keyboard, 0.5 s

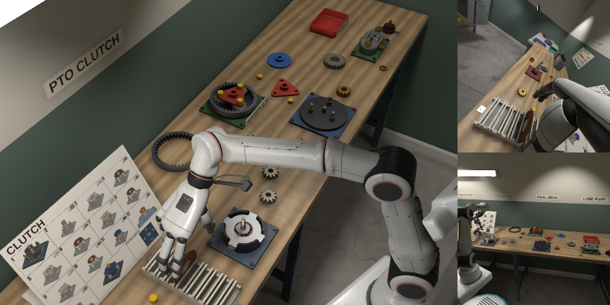R -99 1128 704, 2 100 -3, -59 -1 -80, 136, tips 22 -14 176, 34 146 177, 9 147 178, -14 57 94, -30 56 85. Base. Camera 1275, 0 73 68, 100 0 0

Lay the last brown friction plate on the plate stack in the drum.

> a7 f3 s9 i1 q4 j1
